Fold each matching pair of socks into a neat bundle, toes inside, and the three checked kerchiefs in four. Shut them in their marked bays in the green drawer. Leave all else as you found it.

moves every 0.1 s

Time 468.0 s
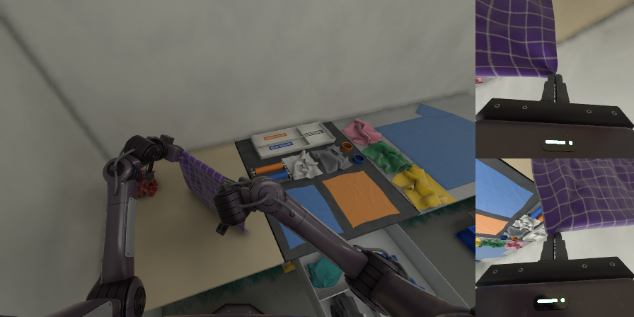C549 R507637338518573566408488538002e572618270 L445637382516569570409483538002e440624260 E500549

R491518484497500500500 L490518485497500501500
R491517484497500501500 L490518485496500500500
R490517483497500501500 L489516484496500500500
R490518483497500501500 L489516483496500500500
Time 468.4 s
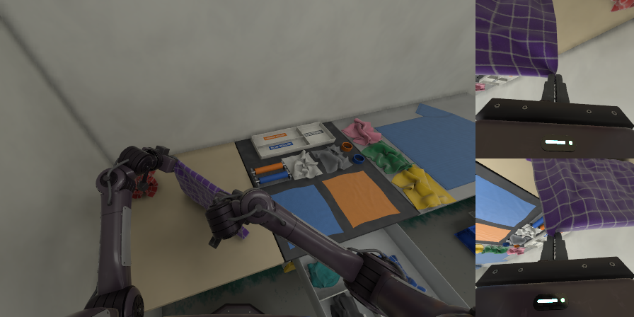C549 R502645331517575563408489538002e571618269 L440645376516573566409485539002e440625256 E500549

R490517482497500501500 L489516483496500500500
R490517482497500501500 L489517483495500500500
R490517483497500500500 L490517483495500500500
R490517483497500500500 L490517484496501500500
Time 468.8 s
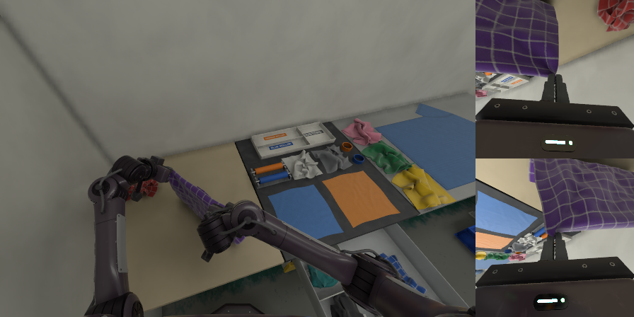C549 R498653325517578560409489539002e570619269 L435653369517578561409488540002e441626253 E500549

R490517483497500501500 L489517484496501500500
R490517482497500501500 L489516483495500499500
R490517482497500501500 L490516483495500500500
R489518482496500501500 L489518483496500501500
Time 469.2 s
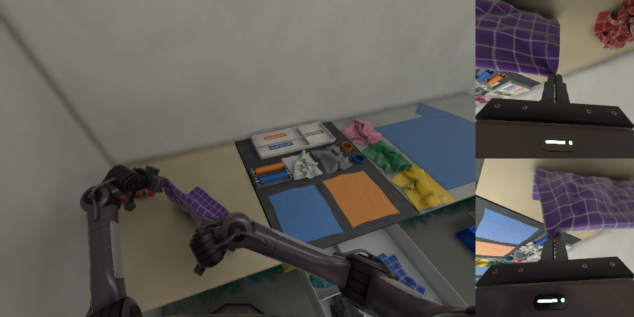C549 R493661317516581557409490540002e568619269 L430661362518582555409491542002e441626250 E500549

R489520482496500501500 L488520482495499502500
R489521481495500501500 L488520482495499502500
R489521481495499502500 L488520482495499502500
R489521481495499502500 L488520482495499502500
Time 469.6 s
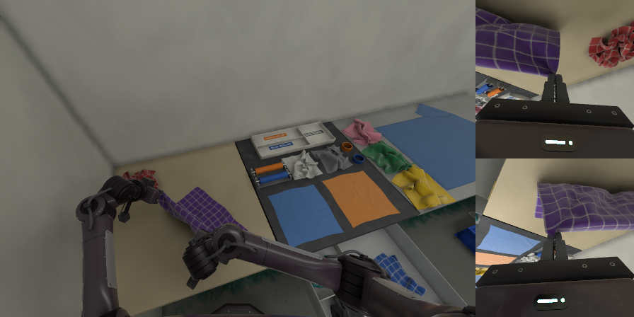C549 R487670310514585551409491540002e565619269 L425670354515586549409493541002e439627246 E500549

R489520481496500501500 L489519482495499502500
R489521481495500501500 L489520482495499502500
R489519482495500501500 L489519483496500502500
R493512488 L493511489497500501500
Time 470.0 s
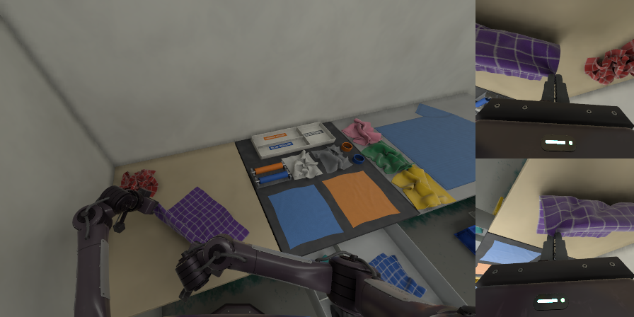C549 R482678303513588546409492541002e561620269 L420679347513590543409493541002e436627242 E500549

hold
hold
hold
hold
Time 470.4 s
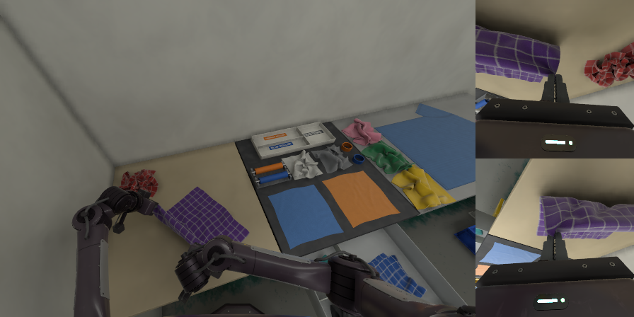C549 R482679303513588545409492541002e560620269 L419679347512590542409494541002e435627242 E500549

R502499497500503502500 L507499504501503502500
R502499496500506503500 L513499509502507503500
R503499496500508503500 L515499511502508503500
R504500496500508503500 L515499511502508503500
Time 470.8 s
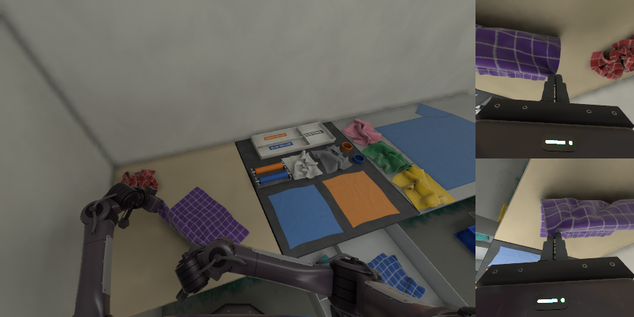C549 R483679302513589544414488549002e561621268 L425679351513590542414489549002e434627243 E500549

R503500497500508503500 L515499511502508503500
R504500498500507502500 L515499511502507503500
R506501502500505502500 L514501511501505502500
R510504507 L512504511
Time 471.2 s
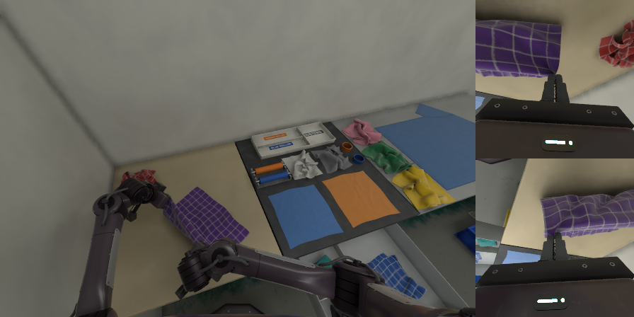C549 R485680302514589543419486557002e562621267 L430680356514589543419486557002e432626247 E500549

R512505511 L511505511
R512506512499499500500 L512504511
R512506511 L512505511
R512505510 L511505511500500500500
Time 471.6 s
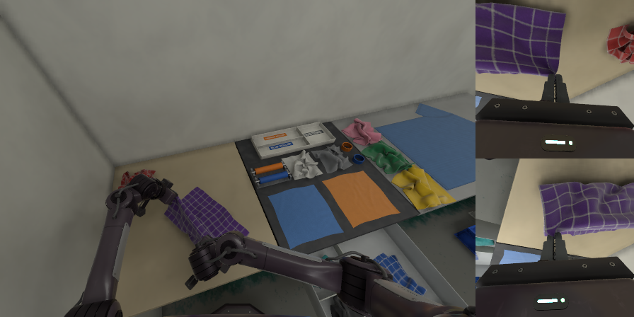C549 R489682307514590542418486556002e566620268 L435683362514589542419486557002e431625251 E500549

R512505510 L511505510499500500500
R512506511499500500500 L512505511
R512510511 L512508511500500501500
R512513511 L511512511500500501500
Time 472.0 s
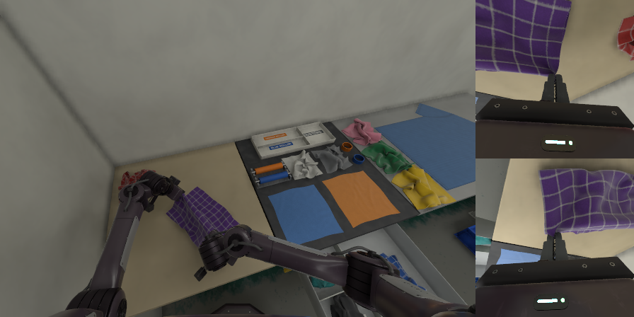C549 R494686313514590541418487556002e569618270 L440687367514590541419487557002e432624256 E500549

R512514510 L511514510
R512514510499500501500 L511513511
R512514510 L511513511499500501500
R511514510 L511513510
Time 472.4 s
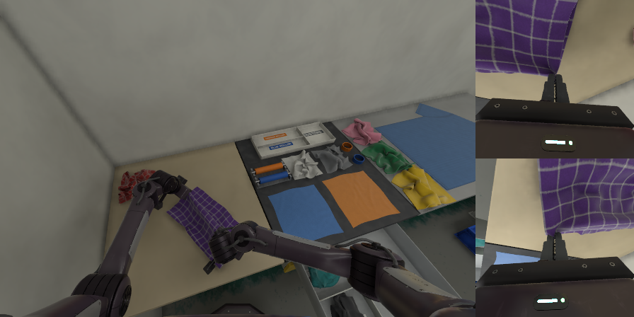C549 R499693318513590541419487557002e572616274 L445693372513591540419487557002e433622262 E500549

R511516510499500500500 L511514510
R511516510 L511515510500499500500
R511516509499500501500 L511515510499500500500
R510515509499500501500 L510514509
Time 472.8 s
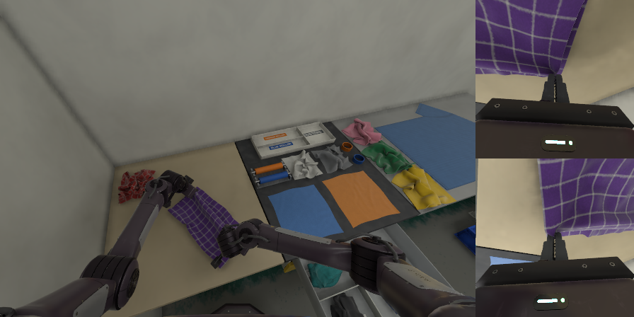C549 R504700322513591539419487557002e573614276 L449701377513591539419488557002e435619270 E500549

R507509505 L506508505
hold
hold
hold
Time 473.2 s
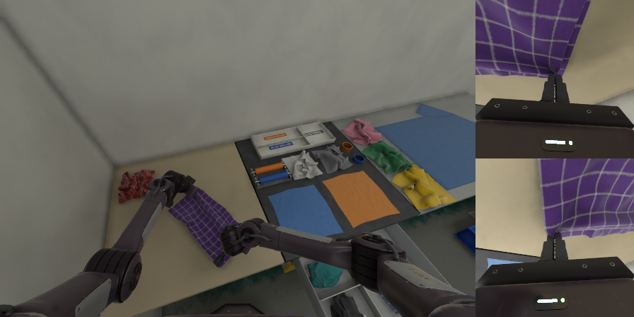C549 R504702323513591539419487557002e573613276 L450702377513591539419488557002e436617273 E500549

L500499499
hold
hold
hold
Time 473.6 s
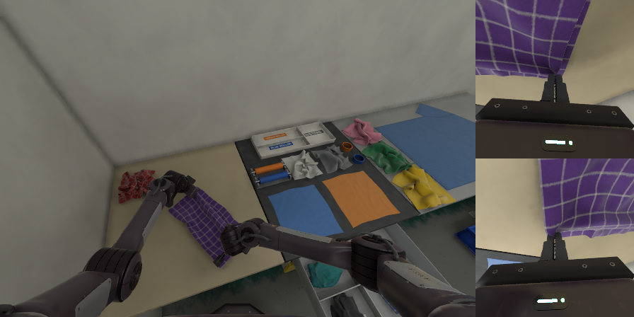C549 R504702323513591539419487557002e573613276 L450702377513591539419488557002e436617273 E500549

hold
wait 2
R503504501499500500500 L502503501500500501500
R505507504 L504507504499500501500
R505508505499500501500 L506508505
